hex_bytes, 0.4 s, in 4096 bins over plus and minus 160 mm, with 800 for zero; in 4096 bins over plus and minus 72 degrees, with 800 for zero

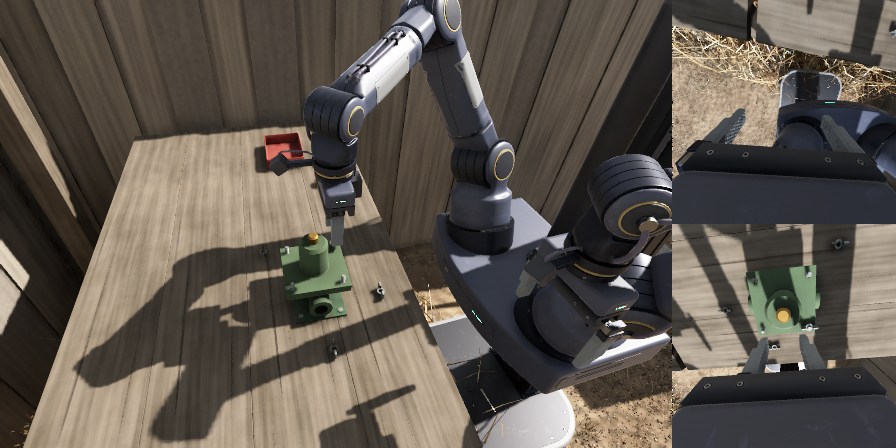R -2 479 526, 0 100 -1, -20 1 98, 44. L 308 468 322, 0 100 0, -29 0 96, 110. Base. Camera 641, 0 66 75, 100 0 0

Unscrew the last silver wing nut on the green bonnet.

79AA30ACE7FB8088029A38008057FF800800800000800800800
